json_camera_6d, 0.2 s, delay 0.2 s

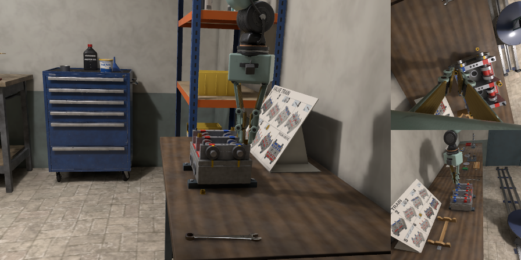R 155 16 1072, -3 97 23, -94 -11 33, 12. Base. Camera 427, 3 -97 -23
{"arm": {"position": [0.155, 0.016, 1.072], "rotation": [-0.343, 0.209, -0.916, -0.939, -0.111, 0.327], "gripper": 0.012}, "base": [0.000, 0.000, 0.000]}

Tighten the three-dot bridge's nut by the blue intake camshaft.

{"arm": {"position": [0.155, 0.016, 1.072], "rotation": [-0.854, 0.095, -0.511, -0.519, -0.215, 0.828], "gripper": 0.000}, "base": [0.000, 0.000, 0.000]}
